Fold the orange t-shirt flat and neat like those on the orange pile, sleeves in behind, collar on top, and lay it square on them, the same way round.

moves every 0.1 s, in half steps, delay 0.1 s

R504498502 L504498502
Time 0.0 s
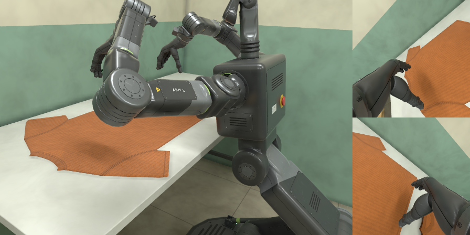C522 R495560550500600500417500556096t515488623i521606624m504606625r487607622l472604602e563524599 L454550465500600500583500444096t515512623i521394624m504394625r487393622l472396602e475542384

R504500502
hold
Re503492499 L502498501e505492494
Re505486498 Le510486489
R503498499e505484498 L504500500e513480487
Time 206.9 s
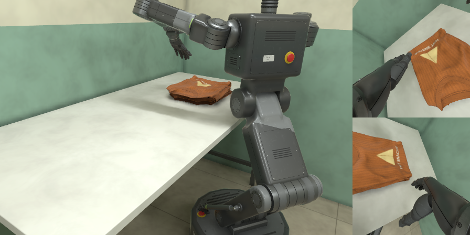C522 R597569623504598480481521596096t515488623i521606624m504606625r488607622l472604602e673508640 L508569643494599488452487413030t556397574i526356597m504346602r482355597l460377585e470497560

hold
hold
hold
hold
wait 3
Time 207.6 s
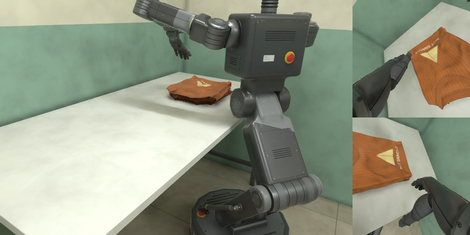C522 R597569623504598480481521596096t515488623i521606624m504606625r488607622l472604602e673508640 L508569643493599488453486413030t556397574i526356597m504346602r482355597l460377585e470497560

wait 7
Lt501500501i500501501
Lt515514509i499507508m500505505r500501501
Lt522541526i497516515m500518515r501509508l501502503
Lt506571542i495531523m500531519r503520516l505508509
Lt467590543i496531520m500532516r504527519l509514514
Lt445579527m500530510r504523514l510515513
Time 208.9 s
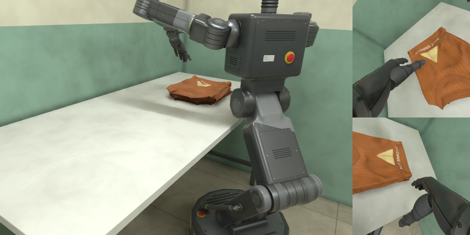C522 R597569623504598480481521596096t515488623i521606624m504606625r488607622l472604602e673508640 L508569643493599488453486413056t575445606i523378616m504370619r484368609l463381591e470497560

Lt452546510i499511505r502516508
Lt475525497m500510502r501512505l503506504
Lt488511497
Lt493506498l501501501
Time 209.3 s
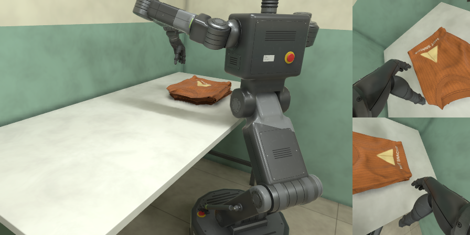C522 R597569623504598480481521596096t515488623i521606624m504606625r488607622l472604602e673508640 L508569643493599488453486413096t522508624i521394624m504393625r487390621l471395602e470497560

hold
hold
Lt499500500
hold
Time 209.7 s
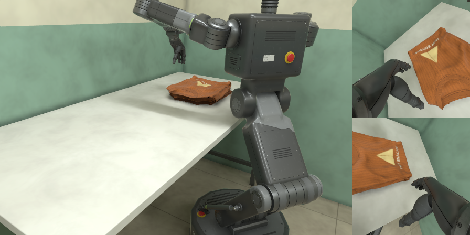C522 R597569623504598480481521596096t515488623i521606624m504606625r488607622l472604602e673508640 L508569643493599488453486413096t516512623i521394624m504393625r487393622l472395602e470497560

hold
hold
hold
hold
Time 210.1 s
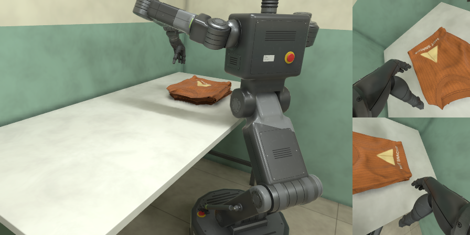C522 R597569623504598480481521596096t515488623i521606624m504606625r488607622l472604602e673508640 L508569643493599488453486413096t515512623i521394624m504393625r487393622l472395602e470497560

hold
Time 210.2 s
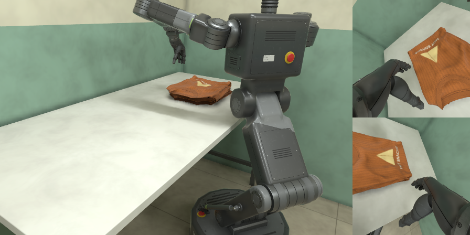C522 R597569623504598480481521596096t515488623i521606624m504606625r488607622l472604602e673508640 L508569643493599488453486413096t515512623i521394624m504393625r487393622l472395602e470497560

hold
hold
hold
hold
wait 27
done
